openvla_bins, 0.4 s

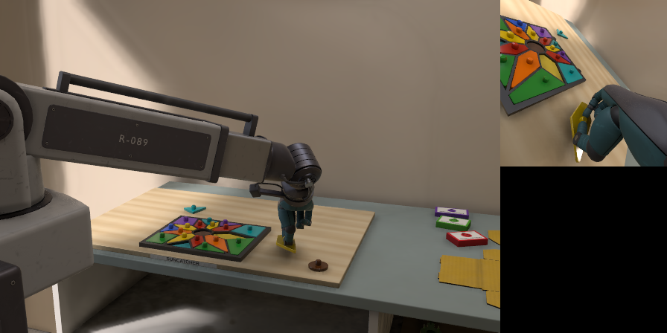R 81 168 1203, 1 97 23, 0 -23 97, 0, tips 17 35 104, 19 58 104, 7 33 76, -8 29 69, -17 31 61. Base. Camera 489, 0 -97 -24

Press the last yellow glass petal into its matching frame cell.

98 108 143 129 72 113 0 128 128 128 128 128 128 128 128 128 128 128 128 128 128 128 128 128 128
